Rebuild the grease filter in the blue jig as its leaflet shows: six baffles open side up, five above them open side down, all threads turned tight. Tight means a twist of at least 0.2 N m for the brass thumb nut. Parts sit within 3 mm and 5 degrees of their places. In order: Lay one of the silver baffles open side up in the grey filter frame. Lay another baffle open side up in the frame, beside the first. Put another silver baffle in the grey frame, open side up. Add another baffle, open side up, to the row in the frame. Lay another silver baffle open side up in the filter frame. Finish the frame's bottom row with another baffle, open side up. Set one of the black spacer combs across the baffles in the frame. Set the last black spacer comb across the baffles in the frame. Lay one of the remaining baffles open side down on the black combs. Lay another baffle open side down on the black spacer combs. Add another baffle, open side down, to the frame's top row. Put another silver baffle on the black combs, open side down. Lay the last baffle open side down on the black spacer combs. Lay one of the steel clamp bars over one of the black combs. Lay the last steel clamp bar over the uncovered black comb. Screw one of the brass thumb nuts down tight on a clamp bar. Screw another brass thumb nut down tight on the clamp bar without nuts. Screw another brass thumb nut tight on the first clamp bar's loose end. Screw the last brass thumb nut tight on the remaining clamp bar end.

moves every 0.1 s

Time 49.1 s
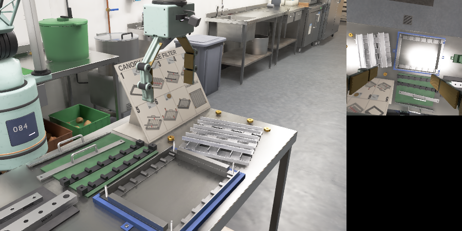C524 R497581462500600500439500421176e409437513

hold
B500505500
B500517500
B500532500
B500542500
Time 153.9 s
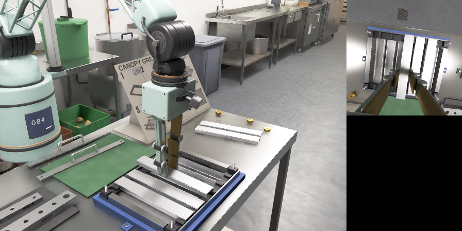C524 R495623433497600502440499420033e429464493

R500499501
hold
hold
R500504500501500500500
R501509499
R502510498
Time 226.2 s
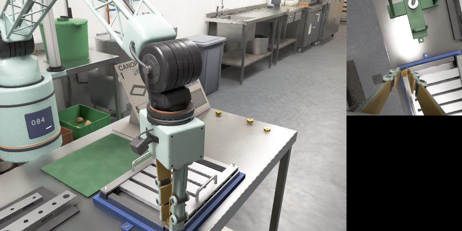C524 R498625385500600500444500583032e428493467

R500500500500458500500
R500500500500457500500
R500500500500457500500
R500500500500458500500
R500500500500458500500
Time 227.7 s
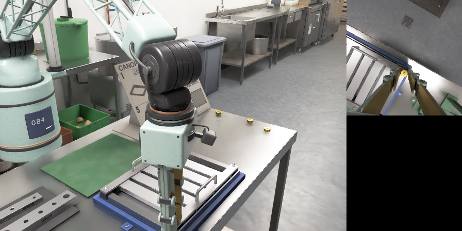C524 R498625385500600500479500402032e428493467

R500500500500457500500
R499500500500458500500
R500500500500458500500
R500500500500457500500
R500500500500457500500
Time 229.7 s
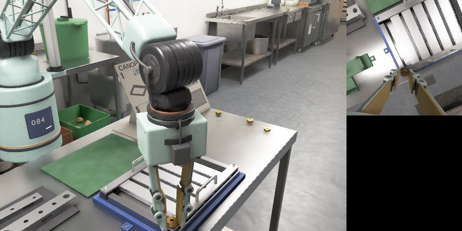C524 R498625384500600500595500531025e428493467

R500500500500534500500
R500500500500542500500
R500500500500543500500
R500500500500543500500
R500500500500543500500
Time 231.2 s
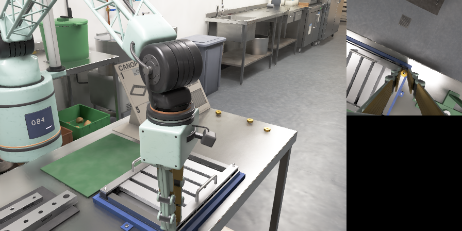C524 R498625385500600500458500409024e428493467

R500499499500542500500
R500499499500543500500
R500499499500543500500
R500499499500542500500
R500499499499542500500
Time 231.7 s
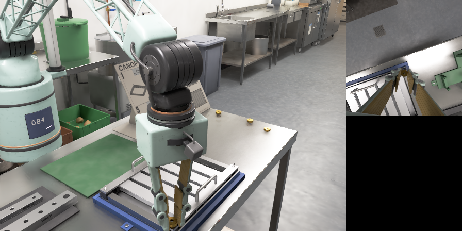C524 R498626385500600500407500464024e428493467

R500499499499543500500
R500499499500543500500
R500499499500543500500
R500499499500542500500
R500499499499542500500
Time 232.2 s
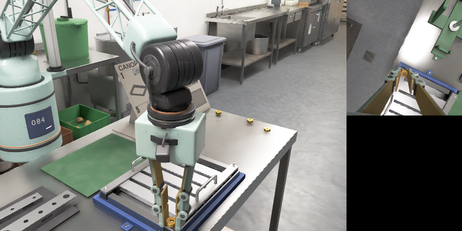C524 R498626385500600500409500540024e428493467

R500499499500543500500
R500499499500543500500
R500499499500542500500
R500499499500542500500
R500499499500543500500
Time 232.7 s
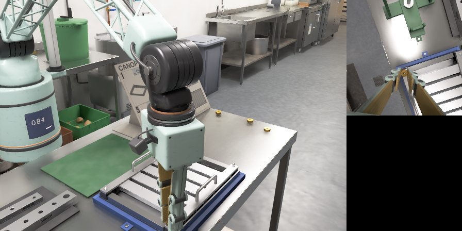C524 R498626385500600500463500593024e428493467

R499499499500543500500
R499499499500543500500
R500499500500543500500
R500499500500542500500
R500499500500542500500
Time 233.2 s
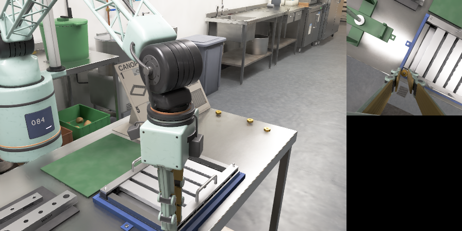C524 R498626385500600500540500592024e428493467

R499499500500537500500
R499499500500522500500
hold
hold
R500499500500499500510
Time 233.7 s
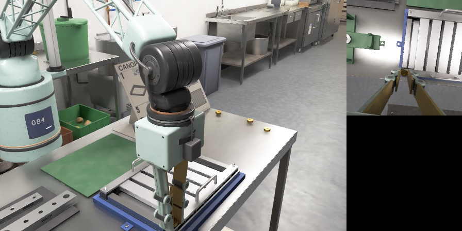C524 R498626385500600500563500578024e428493467

R500499500500495500508
R500499500500480500500
R500499500500465500500
R500500500500458500500
R500500500500457500500
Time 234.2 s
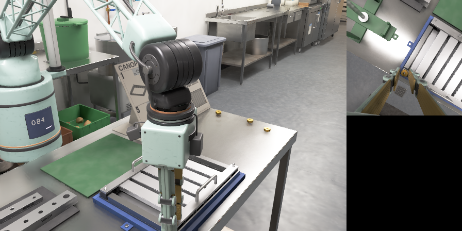C524 R498625384500600500518500598032e428493467

R500500500500457500500
R500500500500457500500
R500500500500457500500
R500500500500457500500
R500500500500457500500
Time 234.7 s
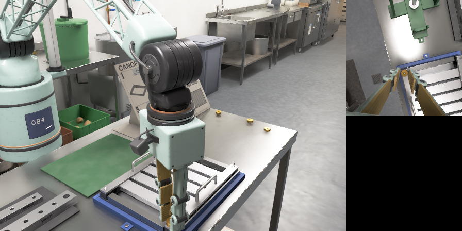C524 R498625384500600500443500582032e428493467

R500501500500458500500
R500500500500458500500
R500500500500457500500
R499500500500457500500
R499500500500457500500
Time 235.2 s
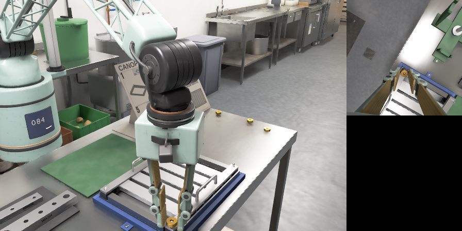C524 R498625384500600500402500518032e428493467

R500500500500457500500
R500500500500457500500
R500500500500458500500
R500500500500458500500
R500500500500457500500
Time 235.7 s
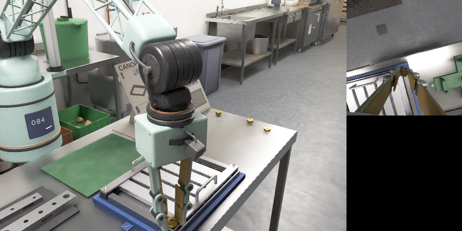C524 R498625384500600500418500443032e428493467

R500500500500457500500
R500500500500457500500
R500500500499457500500
R500500500499457500500
R500500501500458500500
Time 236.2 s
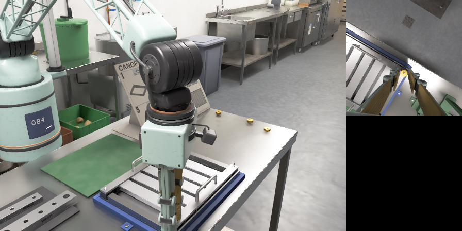C524 R498625385500600500482500402032e428493467

R500500500500458500500
R500500500500457500500
R500500500500457500500
R500500500500457500500
R500500500500457500500
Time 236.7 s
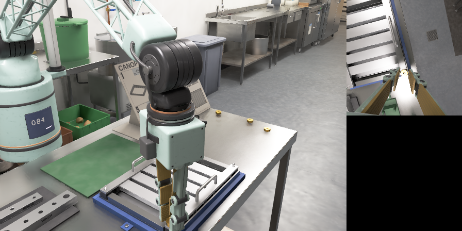C524 R498625385500600500557500418032e428493467

R500500500500461500500
R500500500500477500500
R500500500500492500500
hold
hold
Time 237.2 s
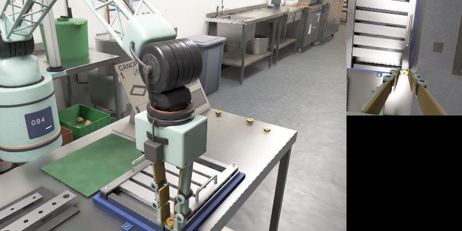C524 R498625385500600500578500438032e428493467

R500500500500502500468
R500500500500505500500
R500500500500519500500
R500500500500534500500
R500500500500542500500
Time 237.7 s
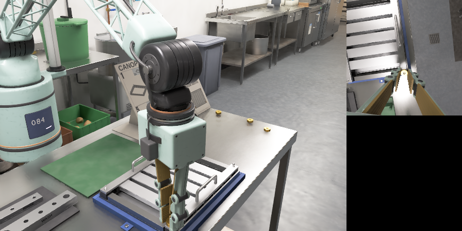C524 R498625385500600500553500415024e428493467

R500500500500543500500
R500500500500543500500
R500500500500543500500
R500500500500543500500
R500500500500543500500
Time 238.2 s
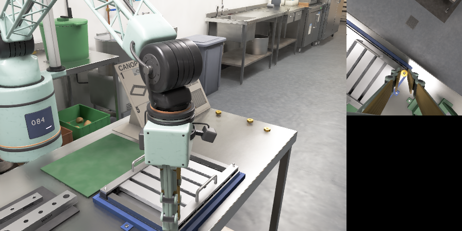C524 R498625385500600500477500403024e428493467

R500500500500543500500
R500500499500543500500
R500500499500543500500
R500500499500543500500
R500500500500542500500
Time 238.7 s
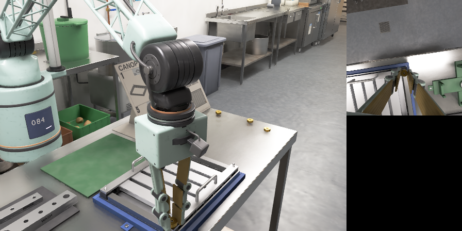C524 R498625385500600500415500448024e428493467

R500500500500543500500
R500500500500543500500
R500500499500543500500
R500500499500543500500
R500500499500544500500
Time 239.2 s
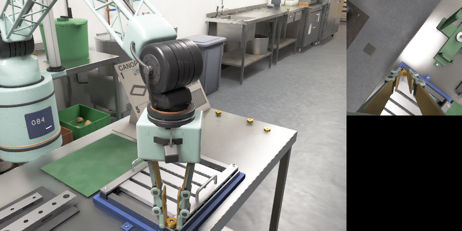C524 R498625385500600500402500522024e428493467

R500500500500544500500
R500500500500544500500
R500500500500544500500
R500500500500541500500
R500500500500527500500
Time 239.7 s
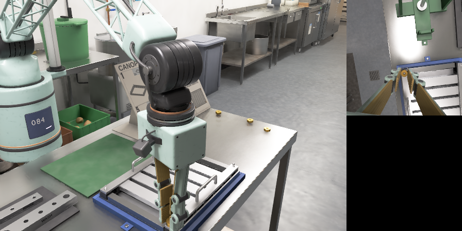C524 R498625385500600500444500583025e428493467

hold
hold
hold
R500500500500515500500
R500500500500527500500
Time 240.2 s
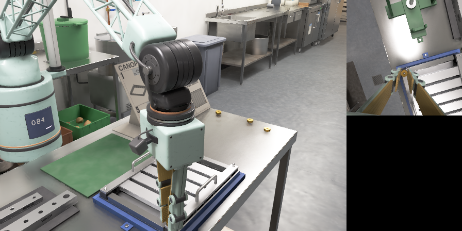C524 R498625385500600500459500591024e428493467

R501500500500522500500
hold
hold
hold
R500500500499515500500
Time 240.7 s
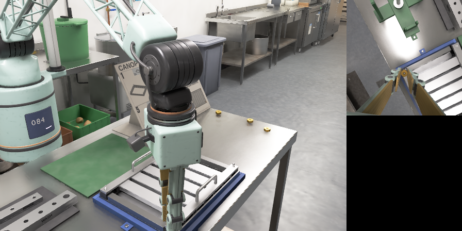C524 R498625385500600500471500596024e428493467

R500500500499527500500
R500500500500523500500
hold
hold
hold
R500499500500500500516
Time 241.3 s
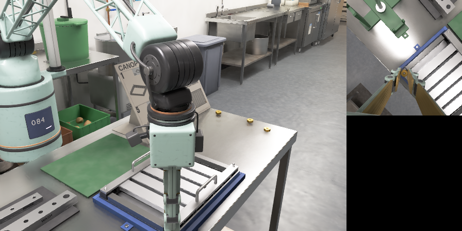C524 R498626385500600500496500600024e428493467

hold
hold
hold
hold
hold
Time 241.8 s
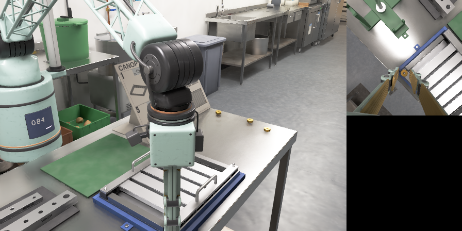C524 R498625385500600500496500600041e428493467

R501493501
R502481502
R508472512
R519471527
R528480542500497500500
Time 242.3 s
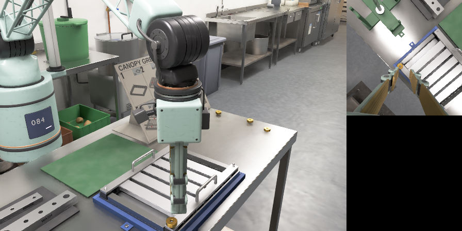C524 R503615392501600500496500600041e429487471

R533490549500492501500
R534498550500483501500
R535501550500473500500
R534500551501467500500
R534499551501464500500
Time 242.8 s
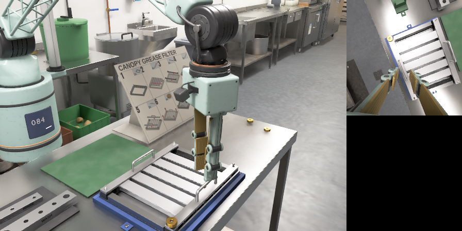C524 R521613418500600499455501589041e438480487

R535501551501464500500
R534500551501464500500
R534499551501465500500
R534500551501465500500
R534499551501465500500
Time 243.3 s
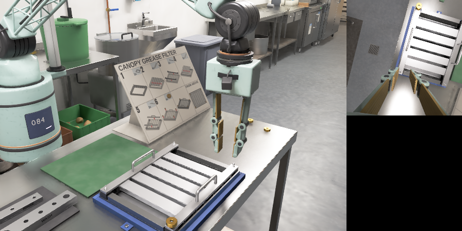C524 R539613445500600499410500543040e449478502

R534500551501465500500
R534501551502465500500
R534500551502464500500
R535500550501464499500
R535501551501465499500
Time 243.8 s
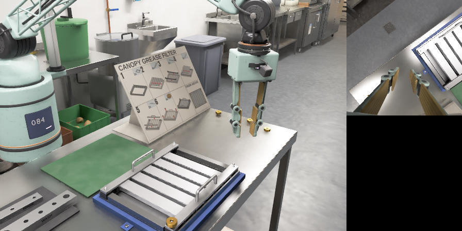C524 R557613471499600499402499480041e459481517

R534501551501465499500
R534500551501465500500
R534499551501465499500
R535500551501465499500
R534502550501465499500
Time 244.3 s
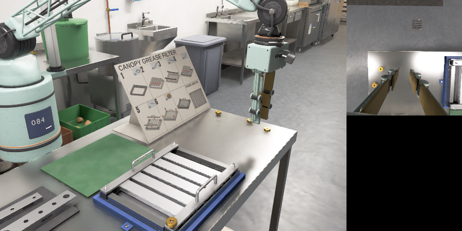C524 R575613498499600499434499425041e469488531

R535501551501464499500
R533507548501467499500
R530516544501473499500
R522528532501482499500
R512534518500492499500
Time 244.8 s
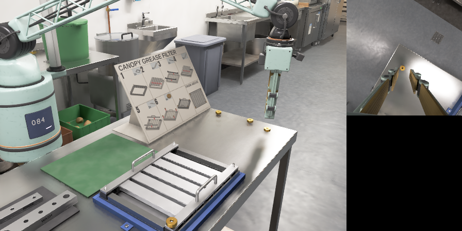C524 R590621519499600499476499403041e480502544

R504531505
R501523501501500498500
R500513499
hold
R500501500
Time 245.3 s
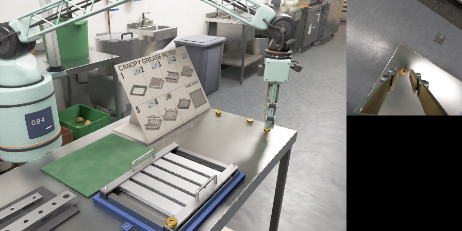C524 R590630520500600500477500403041e482506544

hold
hold
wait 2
R499508500
R499516501
R499518501
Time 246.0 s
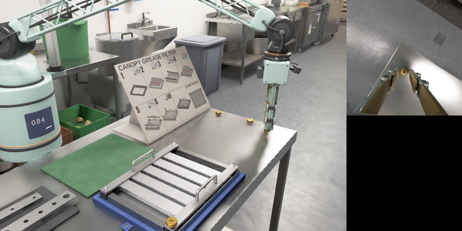C524 R590633520500600500477500403041e482507544

R499512501
R500505500
R500503500
hold
hold
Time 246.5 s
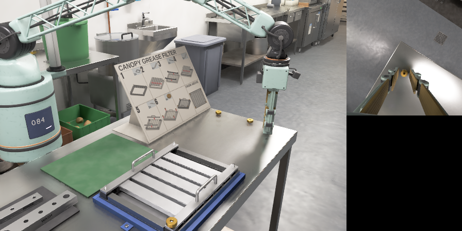C524 R590636520500600500477500403040e483508544

R500500500500500500476
hold
hold
hold
hold
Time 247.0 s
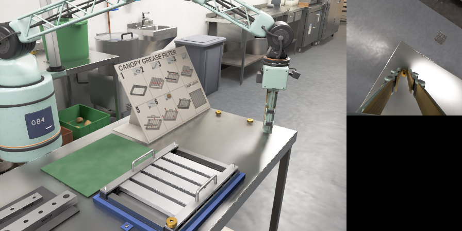C524 R590636520500600500477500403024e483508544

hold
R500499500
R500496500500500500490
R500491500500499500500
R500478500500494500500
R499464500500487500500
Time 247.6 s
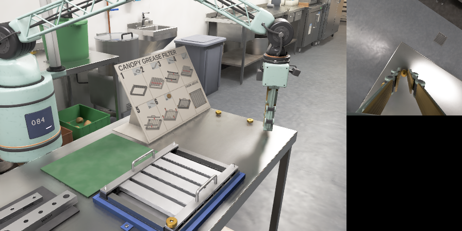C524 R590632520501600500480500402024e482506544

R494450497500475501500
R486448493500465501500
R471465485500461501500
R457485478500462501500
R450498474501463501500
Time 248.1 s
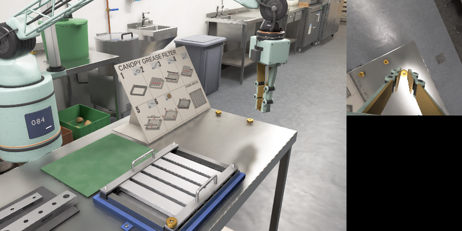C524 R579613515501600499538499408024e471485543

R448498475501462502500
R448498475500462502500
R449499475499462502500
R449499474499463502500
R450499475500463502500
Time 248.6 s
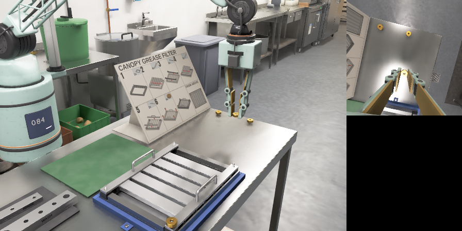C524 R552613502502600500588498453024e456466535

R451500476500464503500
R452500476499464503500
R452499476499464502500
R451499475499464502500
R451499475500464502500
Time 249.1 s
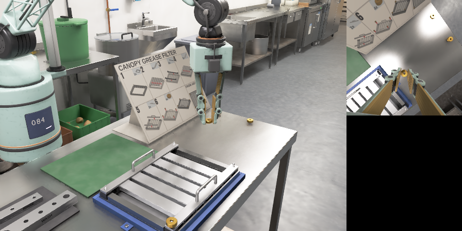C524 R527613489502600500599498517024e442454528

R452500476500464502500
R452500476500464502500
R456503478499467502500
R464511481499475502500
R475518487500484502500
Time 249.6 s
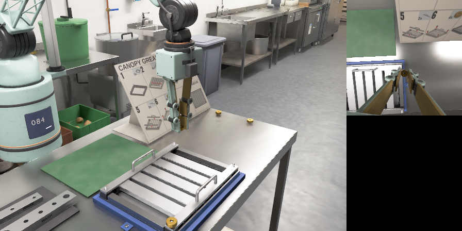C524 R503615478502600500572499569024e430447521

R488518493500493502500
R496513498499498501500
R500507500
hold
R500499500
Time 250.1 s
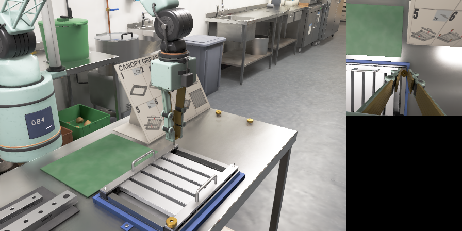C524 R500621476500600500567500574024e432449518

hold
hold
R500503500
R500507500
R500508500
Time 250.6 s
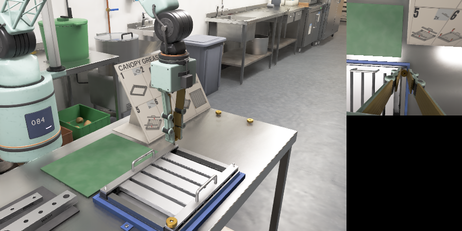C524 R500622476500600500567500574024e432450518

R500507500
R500505500
R501506500
hold
R500501500
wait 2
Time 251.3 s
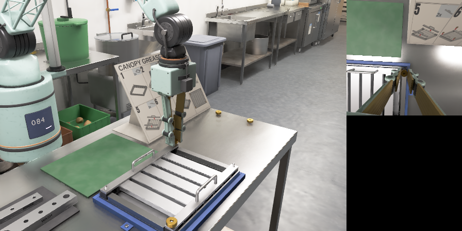C524 R500625476500600500567500574024e433451517

R500501500500508500500
R500501499500517500500
R500501499500528500500
R501501500500536500500
R501501500500541500500
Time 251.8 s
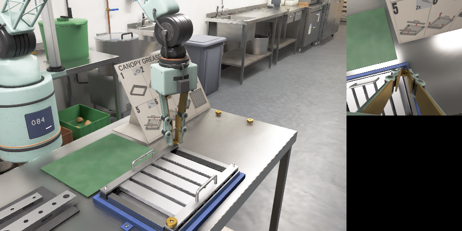C524 R500625476500600500586500551024e434452517

R500501500500541500500
R500501499500541499500
R500501499500542500500
R500501499500542500500
R500501500500541500500
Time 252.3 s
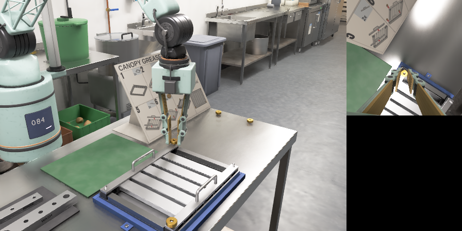C524 R500625476500600500596500471024e434452517

R500501500500541500500
R500501500500541500500
R500501499500541500500
R500501499500541500500
R500500499500541500500
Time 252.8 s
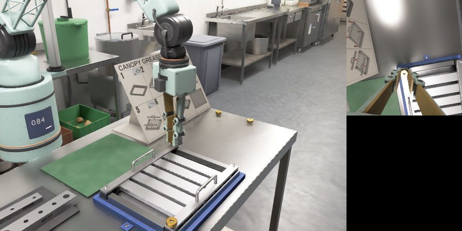C524 R500625476500600500550500413024e434452517

R500500500500541500500
R500500500500541500500
R500500500500541500500
R500500500500541500500
R500500500500541500500
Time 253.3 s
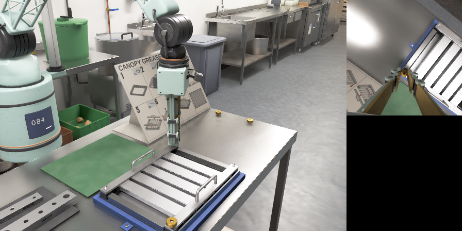C524 R500625476500600500478500403024e433452517

R500500500500541500500
R500500500500541500500
R500500500500541500500
R500500500500540500500
R500500500500540500500
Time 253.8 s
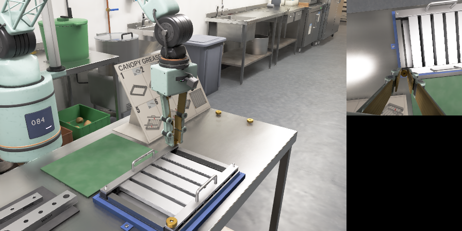C524 R500625476500600500417500444024e434452517

R500500500500541500500
R500500500500541500500
R500500500500541500500
R500500500500541500500
R500500500500541500500
